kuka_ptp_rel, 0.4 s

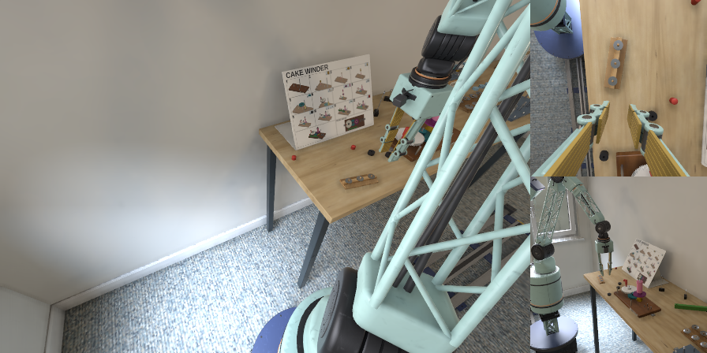R joints 53 20 123 0 35 -131, 379 -473 108, 1 -2 -100, 98 -20 1, 38. Torso joints 29. Base. Camera 51 174 608, 61 -31 -73, -46 -89 0

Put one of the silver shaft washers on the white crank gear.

PTP_REL {A1 -2.42, A2 -0.38, A3 6.83, A4 -0.04, A5 -6.20, A6 3.95}
